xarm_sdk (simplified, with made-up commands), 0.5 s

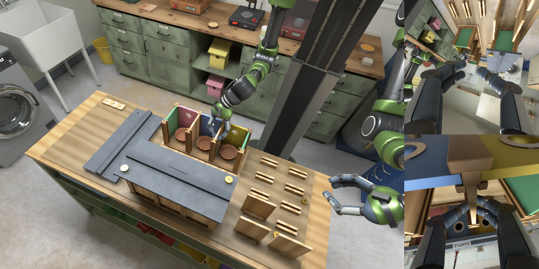R 505 -206 165, 46 19 -87, -22 97 10, 5, tips 0 -12 145, 12 10 147, -12 11 146. L 638 215 390, -26 -73 -63, 96 -14 -23, 21, tips 0 20 146, 12 -18 146, -12 -19 146. Base. Camera 1060 54 936, -53 -33 -78, -56 82 4
right.set_servo_cartesian([504.7, -206.2, 164.6, 173.2, 29.0, -170.8])
right.set_gripper_position(36)
right.move_thumb(0.0, -11.8, 145.2)
right.move_index(11.5, 10.4, 146.5)
right.move_middle(-11.5, 10.8, 146.0)
left.set_servo_cartesian([638.3, 215.5, 390.2, -159.6, 47.9, 97.3])
left.set_gripper_position(143)
left.move_thumb(0.0, 19.8, 145.6)
left.move_index(11.5, -18.3, 146.4)
left.move_middle(-11.5, -18.7, 146.5)
base.move(0.0, 0.0, 0.0)

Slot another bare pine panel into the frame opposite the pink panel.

right.set_servo_cartesian([501.6, -206.4, 193.1, 173.9, 29.1, -169.9])
right.set_gripper_position(144)
right.move_thumb(0.0, -20.5, 145.1)
right.move_index(11.5, 18.3, 146.4)
right.move_middle(-11.5, 18.8, 145.9)
left.set_servo_cartesian([649.6, 148.6, 280.2, -168.1, 37.6, 98.2])
left.set_gripper_position(144)
left.move_thumb(0.0, 19.7, 145.6)
left.move_index(11.5, -18.7, 146.5)
left.move_middle(-11.5, -18.5, 146.6)
base.move(0.1, 0.1, 0.0)
